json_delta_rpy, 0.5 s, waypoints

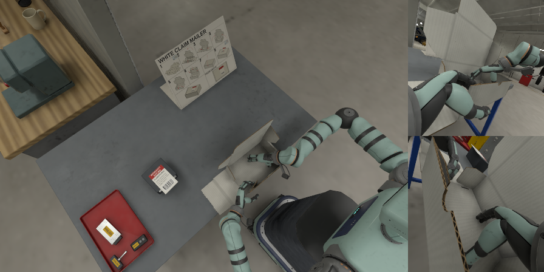R 491 30 813, 3 2 -100, 85 53 4, 81, tips 13 -11 102, 18 89 104, 3 90 105. L 416 149 849, -27 -89 -36, -92 35 -17, 42, tips 13 -12 104, 17 -68 105, 3 -67 105. Base. Camera 462 416 1887, 27 -24 -93, -65 -76 0

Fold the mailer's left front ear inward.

{"right": {"position": {"x": 0.3, "y": -0.5, "z": -12.6}, "rotation": {"roll": -0.5, "pitch": 1.2, "yaw": -0.3}, "grip": 0.91, "thumb": {"thumb_x": 2.9, "thumb_y": 5.1, "thumb_z": 1.0}, "index": {"index_x": -0.4, "index_y": -0.3, "index_z": 0.1}, "middle": {"middle_x": 0.0, "middle_y": -8.1, "middle_z": 2.6}}, "left": {"position": {"x": -3.3, "y": -1.3, "z": -1.4}, "rotation": {"roll": -0.1, "pitch": 0.1, "yaw": -0.1}, "grip": 0.52, "thumb": {"thumb_x": 0.1, "thumb_y": 0.2, "thumb_z": 0.0}, "index": {"index_x": 0.2, "index_y": 1.0, "index_z": 0.3}, "middle": {"middle_x": 0.0, "middle_y": 0.2, "middle_z": 0.0}}, "base": {"forward": -0.1, "left": -0.1, "turn_left": 0.0}}
